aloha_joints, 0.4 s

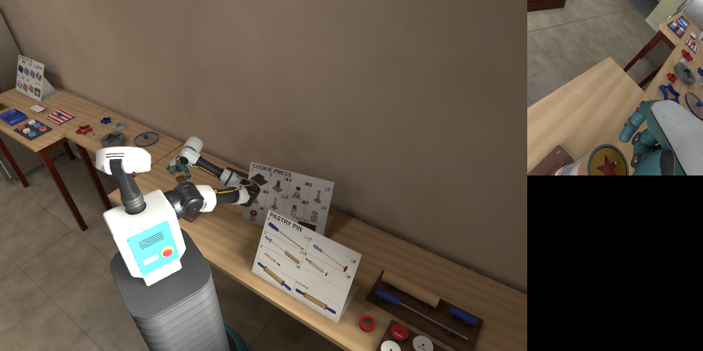R joints 11 57 133 68 -84 8, 411 -285 235, -1 2 -100, 84 54 0, 33, tips 16 14 109, 17 78 108, 6 45 64, -10 42 57, -22 41 52. Torso joints 441. Base. Camera -1002 87 1380, 66 -39 -64, -55 -83 -6
[0.198, 0.990, 2.317, 1.184, -1.464, 0.141, 0.34, 0.016, 0.014, 0.109, 0.017, 0.078, 0.108, 0.006, 0.045, 0.064, -0.010, 0.042, 0.057, -0.022, 0.041, 0.052, 0.441, 0.000, 0.000, 0.000]

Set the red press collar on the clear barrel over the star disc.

[0.239, 0.985, 2.326, 1.189, -1.508, 0.150, 0.33, 0.016, 0.015, 0.107, 0.016, 0.078, 0.108, 0.006, 0.043, 0.073, -0.010, 0.041, 0.063, -0.022, 0.041, 0.057, 0.441, 0.000, 0.000, 0.000]
